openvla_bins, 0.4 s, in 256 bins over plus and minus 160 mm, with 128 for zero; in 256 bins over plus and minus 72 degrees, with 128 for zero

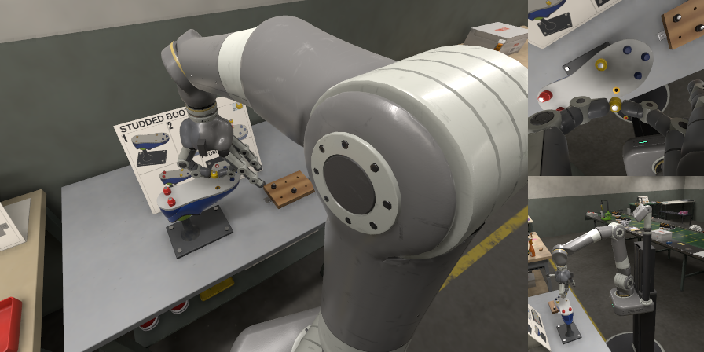R -123 -2 637, 0 69 72, 100 -1 1, 14, tips 0 -21 158, 30 108 170, 0 17 160, -30 114 166. Base. Head -14 46. Camera 693, 0 -70 -72

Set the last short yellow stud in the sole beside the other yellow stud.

129 144 145 128 128 128 1 128 128 128 128 128 128 128 128 128 128 128 128 128 128 128 128 128
